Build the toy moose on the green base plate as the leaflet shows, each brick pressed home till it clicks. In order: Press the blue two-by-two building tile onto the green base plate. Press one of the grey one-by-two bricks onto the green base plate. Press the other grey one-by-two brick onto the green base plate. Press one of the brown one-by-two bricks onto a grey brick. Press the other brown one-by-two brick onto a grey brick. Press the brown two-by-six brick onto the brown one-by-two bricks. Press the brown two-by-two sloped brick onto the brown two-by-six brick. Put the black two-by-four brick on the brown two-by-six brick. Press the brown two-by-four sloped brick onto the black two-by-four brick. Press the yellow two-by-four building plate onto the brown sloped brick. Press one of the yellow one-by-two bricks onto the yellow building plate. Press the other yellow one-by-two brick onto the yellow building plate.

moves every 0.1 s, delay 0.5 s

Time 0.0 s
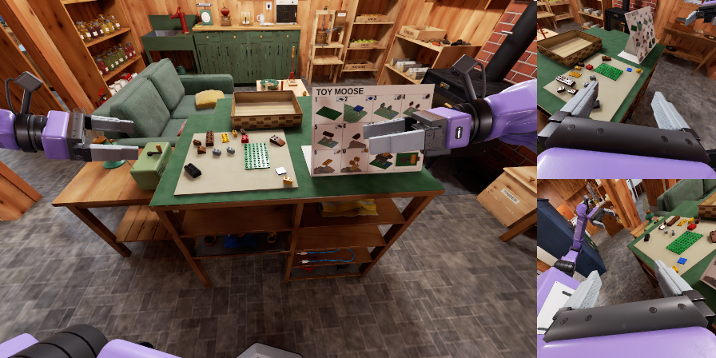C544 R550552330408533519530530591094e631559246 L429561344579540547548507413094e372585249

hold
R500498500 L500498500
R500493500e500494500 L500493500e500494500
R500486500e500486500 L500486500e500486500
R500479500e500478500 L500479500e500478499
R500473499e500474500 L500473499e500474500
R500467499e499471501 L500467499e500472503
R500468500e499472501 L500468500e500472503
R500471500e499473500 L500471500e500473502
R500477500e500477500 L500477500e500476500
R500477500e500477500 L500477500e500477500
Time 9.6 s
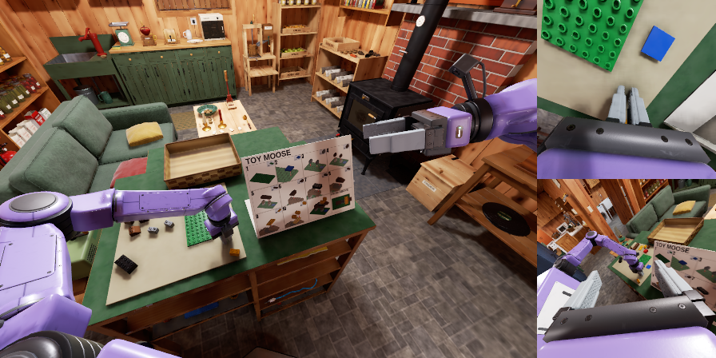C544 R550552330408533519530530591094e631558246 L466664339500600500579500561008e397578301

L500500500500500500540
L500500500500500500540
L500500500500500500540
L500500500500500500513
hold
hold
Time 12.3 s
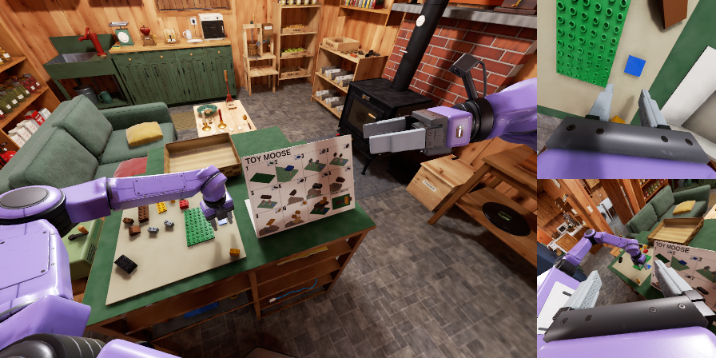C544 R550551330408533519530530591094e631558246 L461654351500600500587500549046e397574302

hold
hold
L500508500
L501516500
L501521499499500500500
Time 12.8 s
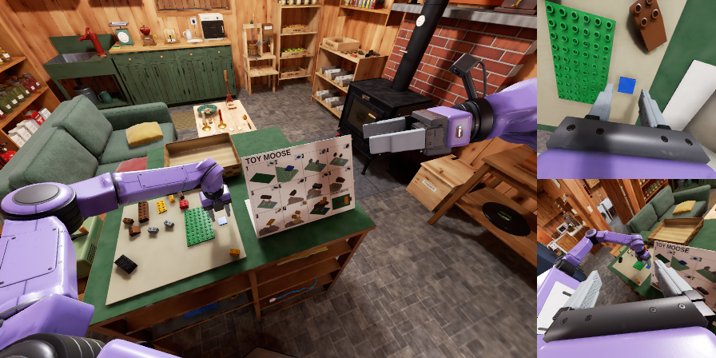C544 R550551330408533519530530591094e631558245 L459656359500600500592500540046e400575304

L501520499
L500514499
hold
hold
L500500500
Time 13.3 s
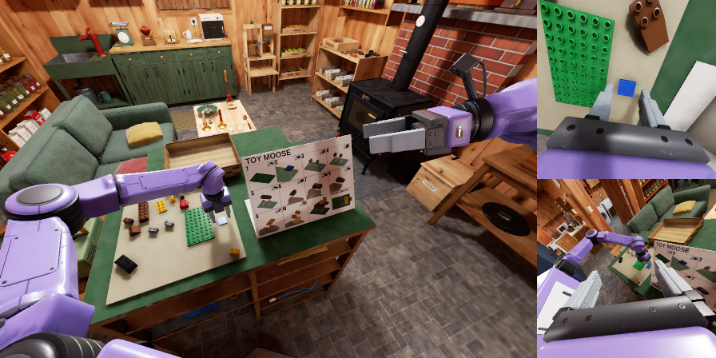C544 R550551330408533519530530591094e631558246 L459660359500600500592500540046e401576305

L500500500500500500460
L500500500500500500460
L500500500500500500469
hold
hold
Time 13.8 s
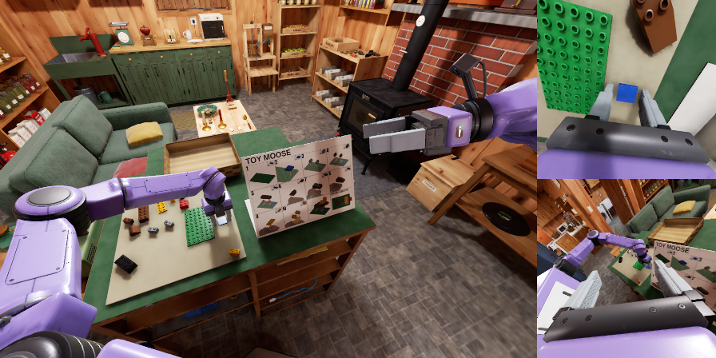C544 R550551330408533519530530591094e631558246 L459664359500600500592500540046e402578305

hold
L500489500
L498478501
L489471505
L477473509500501500500
L463482515
L453492519500502500500
L450501520
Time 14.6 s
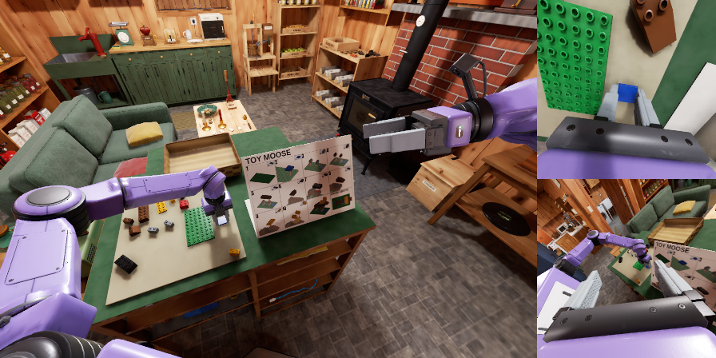C544 R550551330408533519530530591094e631558245 L459662359500600500592500540031e402578305

L453505519500502500500
L463507515
L472508512
L482510508501501501500
L488512505
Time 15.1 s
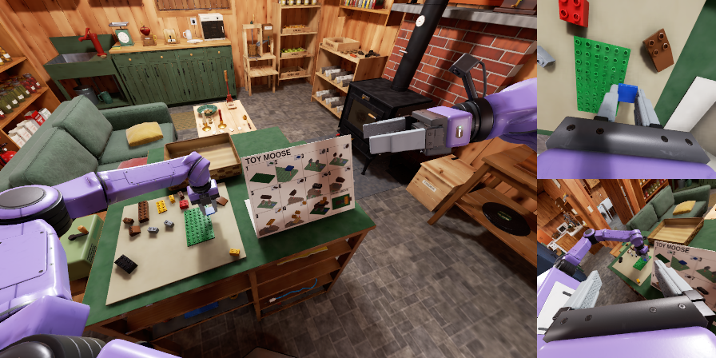C544 R550551330408533519530530591094e631558246 L446653364501600500592500538031e397574301

L494510502
hold
hold
hold
L500505499
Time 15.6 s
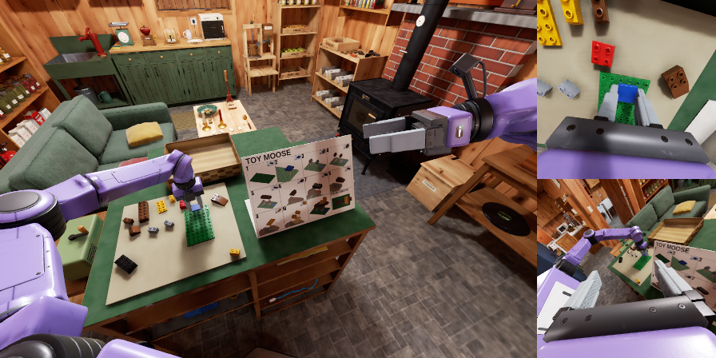C544 R550551330408533519530530591094e631558246 L432658370500600500593500536031e395575299

L499510499
L500510499
L502505499
L502502501
L502502503
L499502503
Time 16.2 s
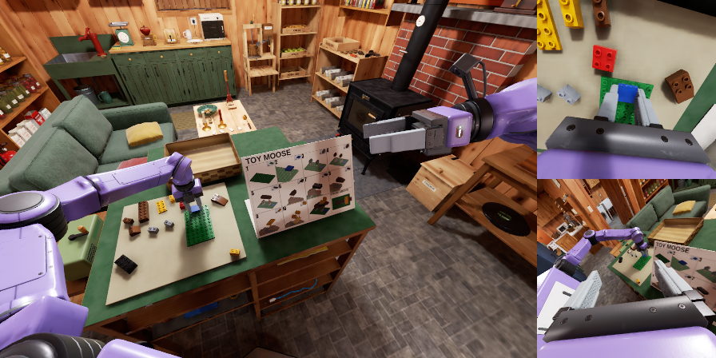C544 R550551330408533519530530591094e631558246 L431659370500600501593500536031e395576300

L497502501
L499502499
L501502498
L501506499
L500510500
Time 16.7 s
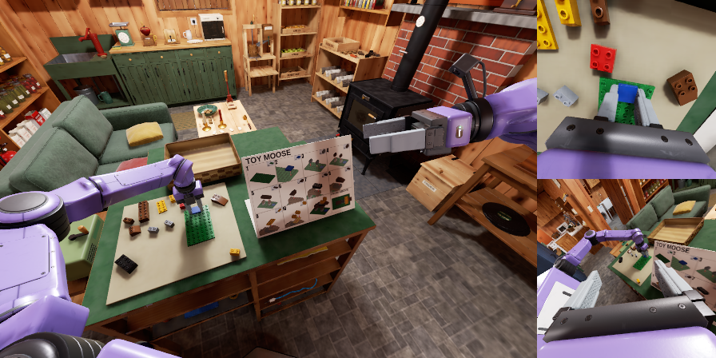C544 R550551331408533519530530591094e631558246 L431661370500600500593500536031e396576300

L500511500
hold
hold
hold
hold
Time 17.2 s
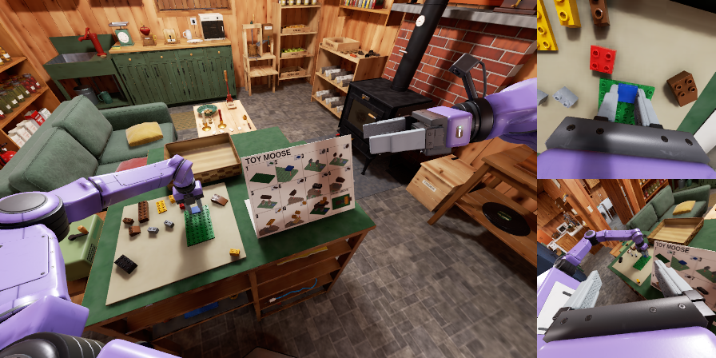C544 R550551330408533519530530591094e631558246 L431661370500600501593500536031e395576300

L500505500
L500500499499500500510
L500499499499500500508
hold
hold
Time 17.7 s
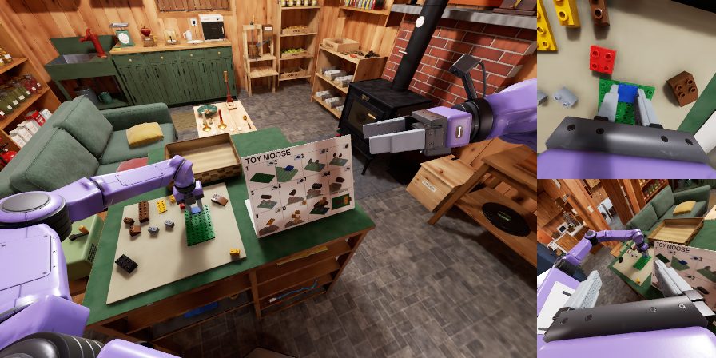C544 R550551331408533519530530591094e630558247 L431662371500600501593500536031e396577301

hold
L500494500
L500490501
L500490501
L500493500
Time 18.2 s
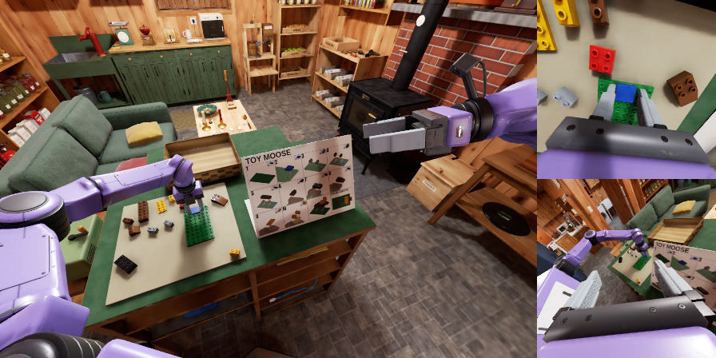C544 R550551330408533519530530591094e631558245 L431661370500600500593500536039e396576300

hold
hold
hold
L500500500500500500477
hold
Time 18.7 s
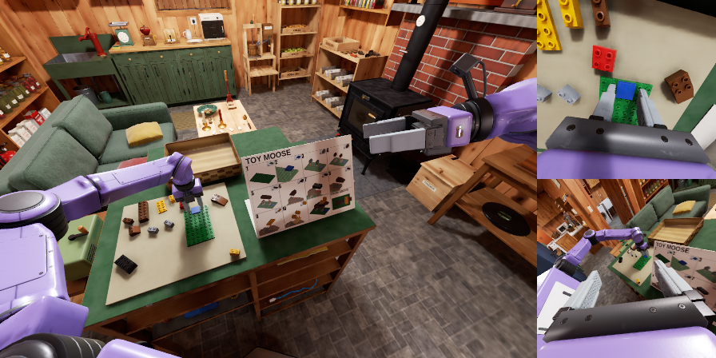C544 R550551330408533519530530591094e631558246 L431659370500600500593500536039e395575300

hold
hold
L500501500
L500504500
L500508500
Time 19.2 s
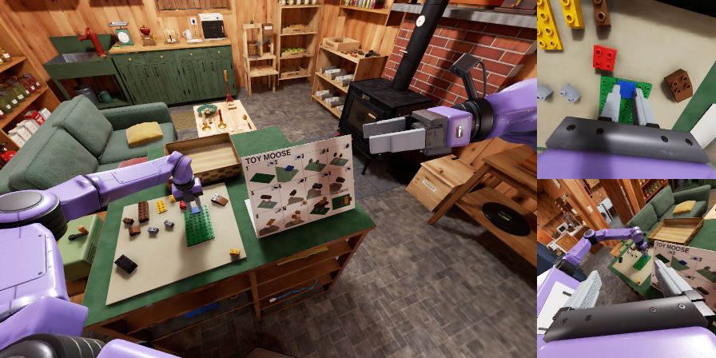C544 R550551330408533519530530591094e631558246 L431658370500600500593500536015e395575300

L500512500
L500514500
L500511500
hold
hold
hold
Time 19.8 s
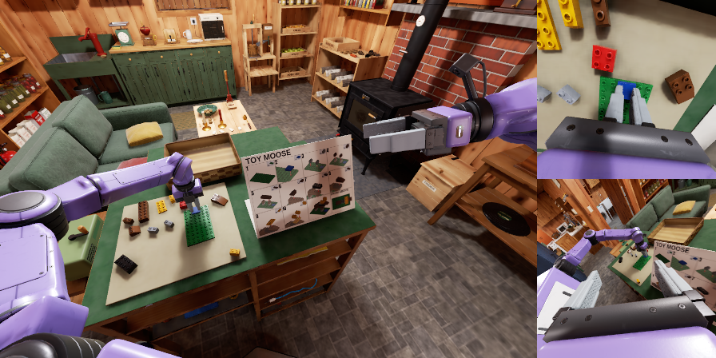C544 R550551330408533519530530591094e631558246 L431660370500600500593500536016e395575300

hold
L500503499
L499498499
L495490496501502500500
L489482492503505499510
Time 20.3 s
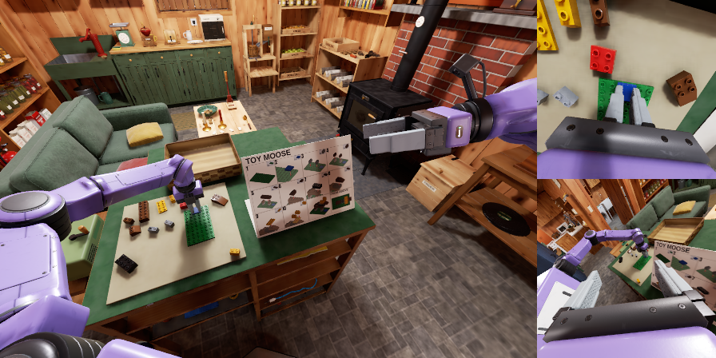C544 R550551331408533519530530591094e630558246 L431661371500600501593500536016e396576301

L477478484507509499500
L466480477510514499517
L457484473512517500500
L454487471513518501509
L454489471513518502500
L456491470513518502506
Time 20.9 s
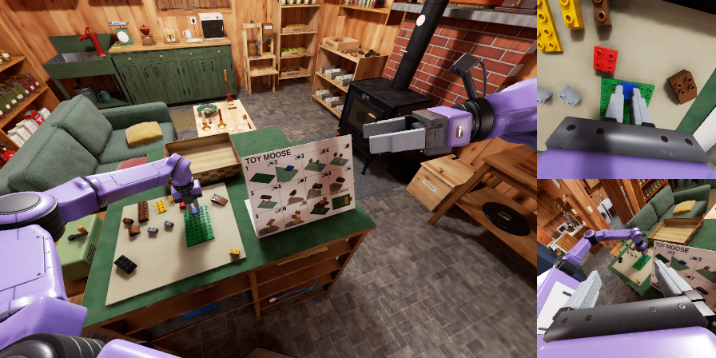C544 R550551330408533519530530591094e631558245 L429659369500600501594500534017e393575297

L459494472512517503500e481509438
L463500475511515503500e488506446
L472510482508510503500
L482517489505506502500
L492515495
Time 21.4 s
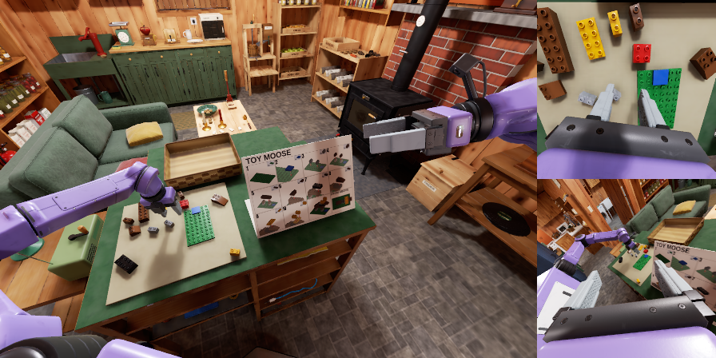C544 R550551330408533519530530591094e631558246 L413651358502598519599496511043e378575274

L497509498
hold
hold
hold
L500507501
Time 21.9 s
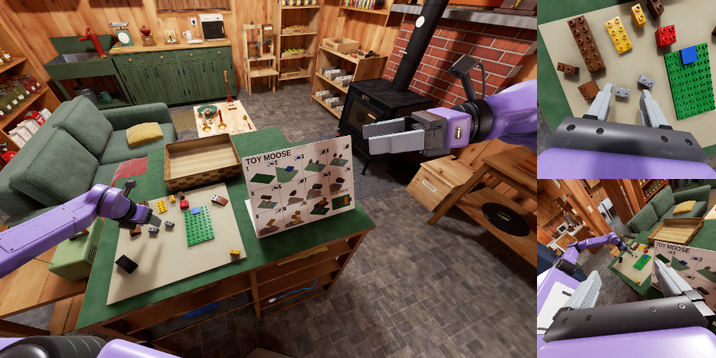C544 R550552331408533519530530591094e631558246 L398653349503594533600500491049e372579254

L500513501
L500518501
L500516500
L500512500
hold
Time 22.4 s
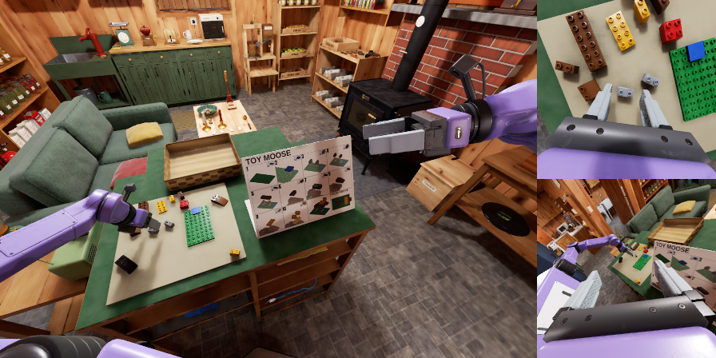C544 R550552330408533519530530591094e631558246 L397655348503594533599500490049e372579253

L500503500
hold
hold
L500500500500501499460
L500499500500501499460
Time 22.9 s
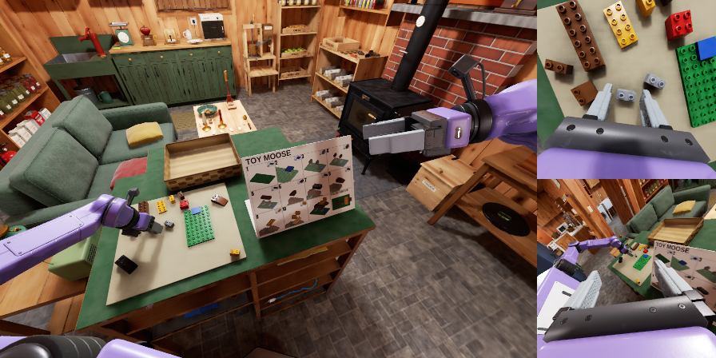C544 R550552330408533519530530591094e631558245 L397661348503594533599500490049e372579256

L500499500500500500460
L500499500500500500490
L500500500500500500490
L500500500500500500490
hold
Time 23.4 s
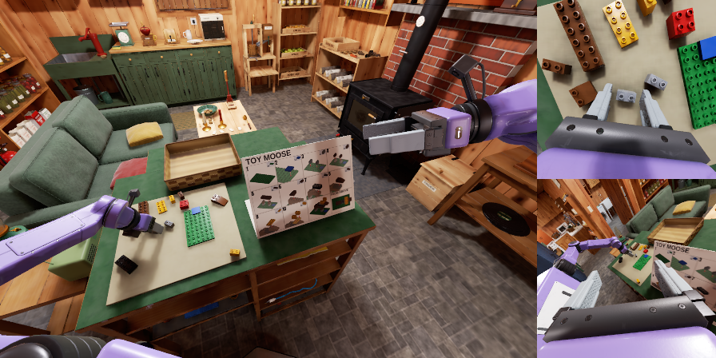C544 R550552330408533519530530591094e631558246 L397662349503594533599500490048e372579256

hold
hold
hold
hold
L500488500
L501476500
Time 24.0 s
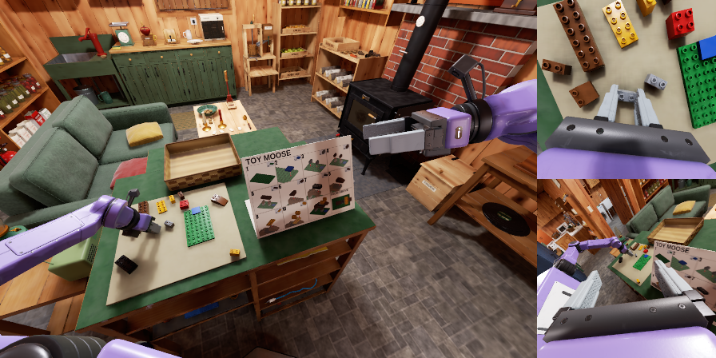C544 R550552330408533519530530591094e631558246 L397662349504594533599500490030e372579256

L508465503500497500500
L518464506500493500500
L534474512499488500500
L547487517499483500500
L556499521499480501500
L558506521500479501500
L554509519501480500500
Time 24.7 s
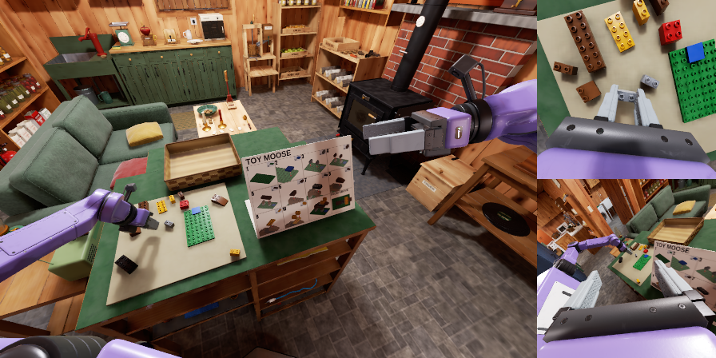C544 R550552330408533519530530591094e631558246 L399654349503594533600500491030e372579254

L548511516501482500500e522496550
Re500503501 L537511512501486500500e521500539
L528510510501490500500
L519512507501493500500
L512514505
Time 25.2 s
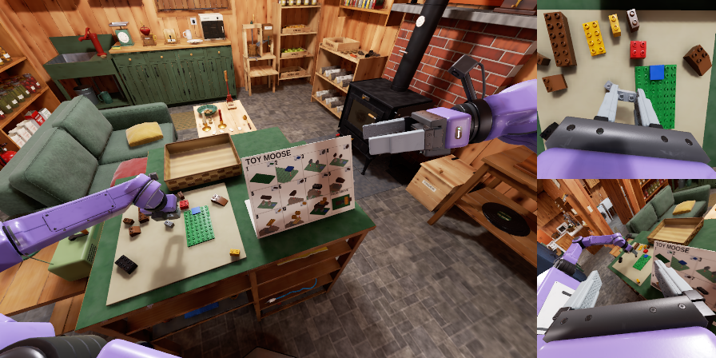C544 R550552330408533519530530591094e631558245 L421651357493594532598501520030e377576275

L506511502500498500500
L502506500
hold
hold
hold
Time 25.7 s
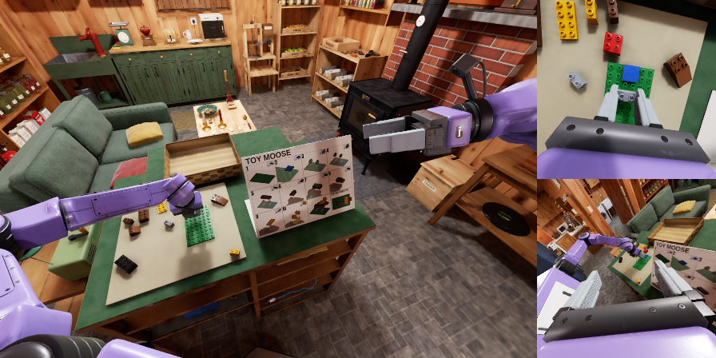C544 R550551330408533519530530591094e631559246 L433655362488594531594500535030e384575287

L499505500500499500500
L498509499
L499509498
L501504499
L501501501
L501500503
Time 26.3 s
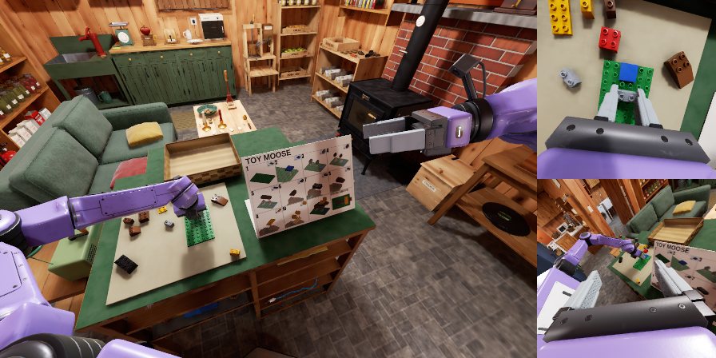C544 R550551330408533519530530591094e631559246 L434657362488594531593500536030e386576289

L499500503
L497500501
L499500498
L502501496
L502504498
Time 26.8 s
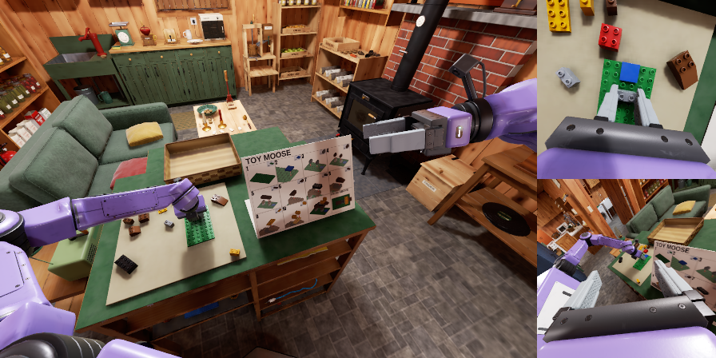C544 R550551330408533519530530591094e631559246 L434659362487594531593501537030e386576290

L500507500499500499500
L499507501499500499500
hold
hold
hold
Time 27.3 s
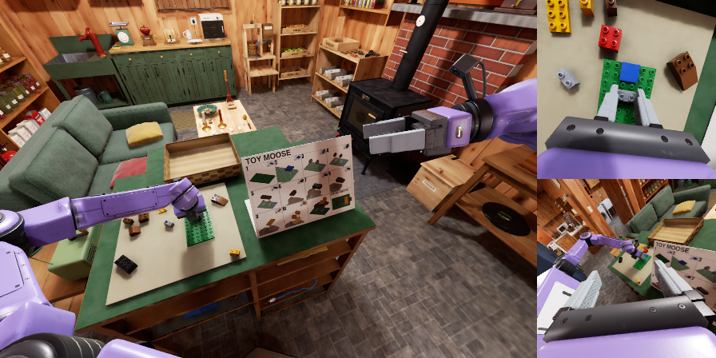C544 R550552330408533519530530591094e631559246 L434659362487594531593500537030e386576289

L500502500
L500500500
L500500500500500500500
L500500500500500500515
hold
hold
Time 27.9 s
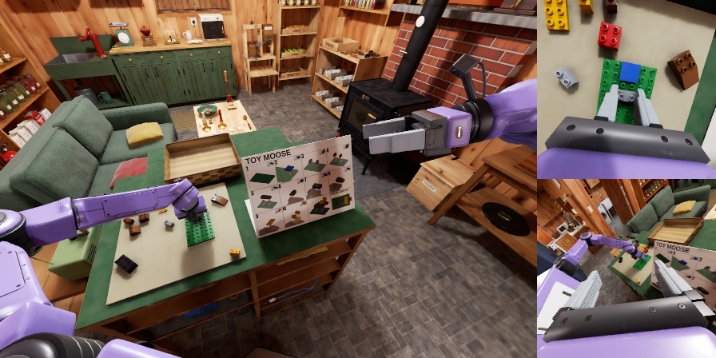C544 R550551331408533519530530591094e631559246 L434660362488594531593500537030e386577290

hold
L500498500
L500490500
L499478500
L497467499500503500500
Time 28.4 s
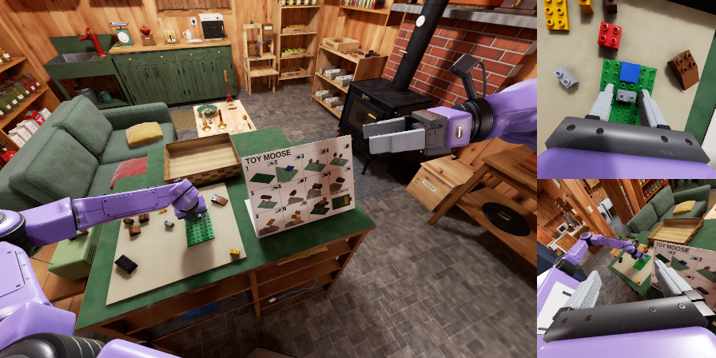C544 R550551330408533519530530591094e631559246 L434660362488594531593500537045e386577290

L492462498500507500500
L480471495499518500500
L468485492498528500503
L459501489498535500500
L457509489499537499500
L460513490501534499500
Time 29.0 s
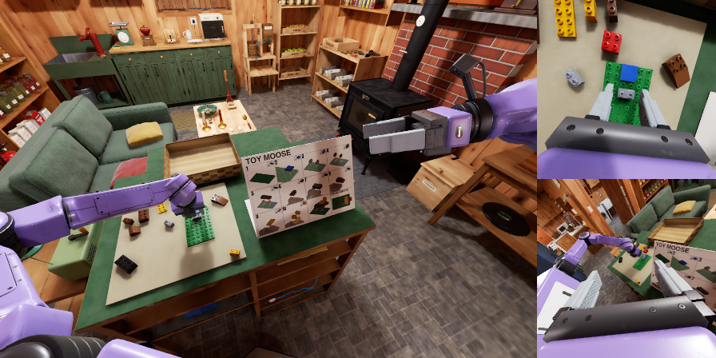C544 R550552330408533519530530591094e631559246 L433653362488594531594500535045e385575288

L466514491502530499500
L474516493502523500500
L482515495502517500500
L490511497
L496506499
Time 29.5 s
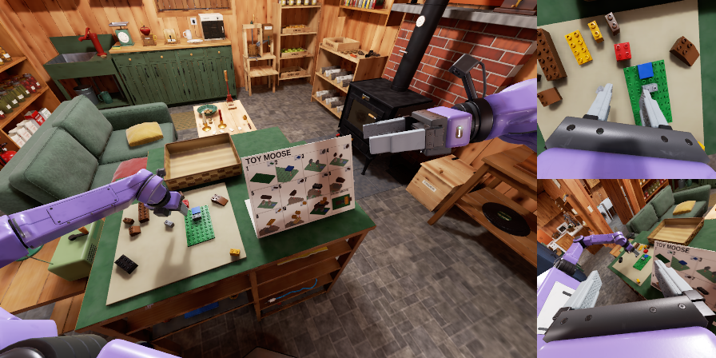C544 R550551330408533519530530591094e631559246 L419649358503595531600500493048e377576273

hold
L500500500
hold
L500501500
L500507500500501500500
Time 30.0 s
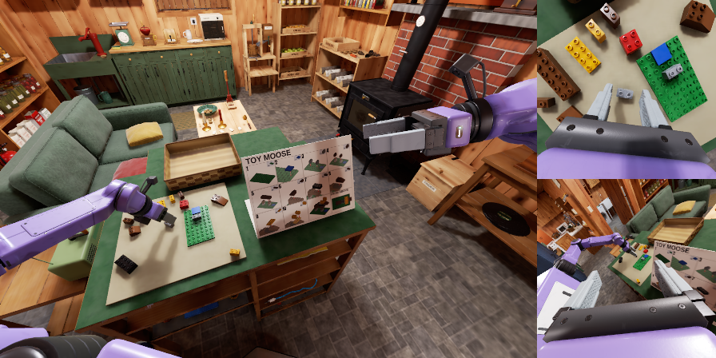C544 R550551330408533519530530591094e631559246 L410655355512594532594500465048e374578263

L500513499499501501500
L500517499
L500516499
L500512500
L500506500
hold
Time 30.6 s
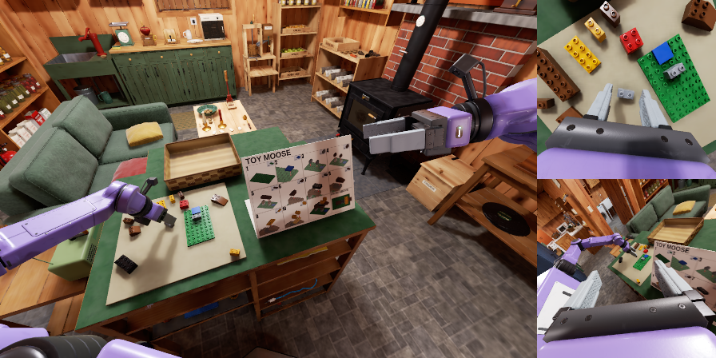C544 R550551330408533519530530591094e631559246 L410656356512594532594500465048e374578264

L500501499
L500500499500501500460
L500500500500501500460
L500500500500500500463
hold
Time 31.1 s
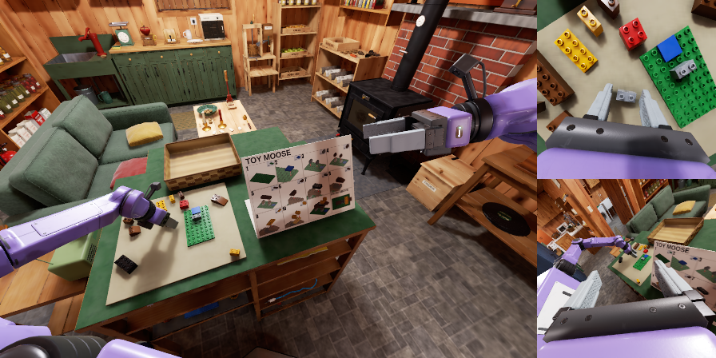C544 R550551330408533519530530591094e631559246 L410661355512594531593500464048e374578266

hold
hold
L502488499500499500500
L506478498500497500500
L515476496499490500500
L524482493499483500500
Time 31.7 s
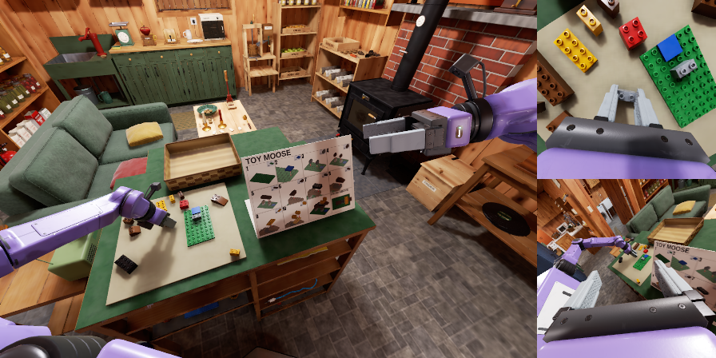C544 R550551330408533519530530591094e631559246 L410662355512594531593500464030e374578266

L531490491498478500500
L534494491499477500500
L534497491499476500500
L534498491500476501500
L534499491500476500500
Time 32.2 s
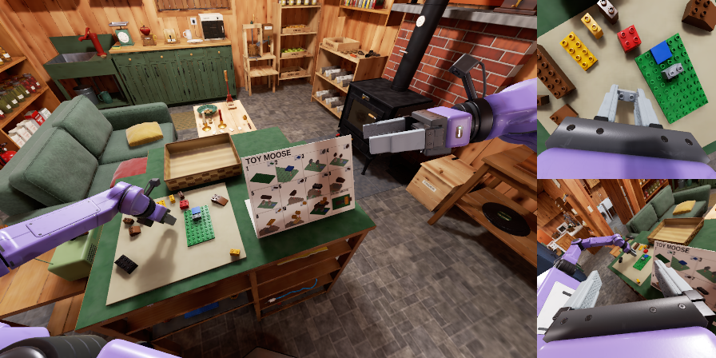C544 R550551330408533519530530591094e631559246 L413656354510594531595500470030e374578264

L533500491501477500500
L531502491501478500500
Re500499500 L527504492502481500500e512501525
L521508494501485500500
L514512495501489500500
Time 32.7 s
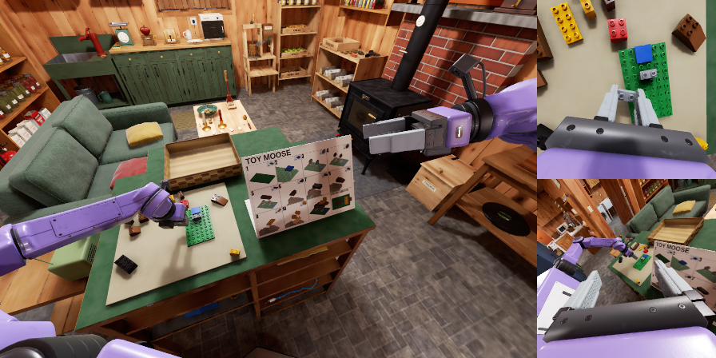C544 R550552330408533519530530591094e631559246 L427653350498595531600500505030e376576270

L508510497
hold
hold
L500500500
hold
